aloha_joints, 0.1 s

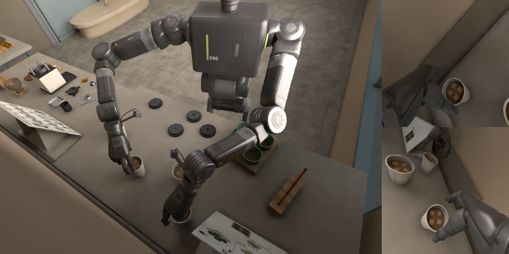R joints 61 65 -75 99 74 -44 4, 493 -305 128, 0 0 -100, 86 50 0, 96, tips 15 -9 124, 24 103 125, 7 103 125, -10 40 66, -21 39 59. L joints 60 -1 -50 53 35 -62 10, 627 -43 127, 0 0 -100, -87 50 0, 96, tips 15 9 124, 24 -103 125, 6 -103 126, -10 -41 66, -21 -39 59. Torso joints 387. Base. Camera 802 119 847, -58 -24 -78, -29 95 -9
[1.041, -0.017, -0.867, 0.930, 0.610, -1.084, 0.175, 1.00, 0.015, 0.009, 0.124, 0.024, -0.103, 0.125, 0.006, -0.103, 0.126, -0.010, -0.041, 0.066, -0.021, -0.039, 0.059, 1.071, 1.142, -1.312, 1.723, 1.291, -0.760, 0.068, 1.00, 0.015, -0.009, 0.124, 0.024, 0.103, 0.125, 0.007, 0.103, 0.125, -0.010, 0.040, 0.066, -0.021, 0.039, 0.059, 0.387, 0.000, 0.000, 0.000]

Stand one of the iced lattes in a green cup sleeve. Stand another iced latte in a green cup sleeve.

[1.028, -0.021, -0.871, 0.908, 0.606, -1.056, 0.167, 1.00, 0.015, 0.010, 0.124, 0.024, -0.103, 0.125, 0.006, -0.103, 0.126, -0.010, -0.041, 0.065, -0.021, -0.039, 0.059, 1.068, 1.135, -1.341, 1.707, 1.284, -0.728, 0.067, 1.00, 0.015, -0.009, 0.124, 0.024, 0.103, 0.125, 0.007, 0.103, 0.125, -0.010, 0.040, 0.065, -0.021, 0.039, 0.059, 0.387, 0.000, 0.000, 0.000]
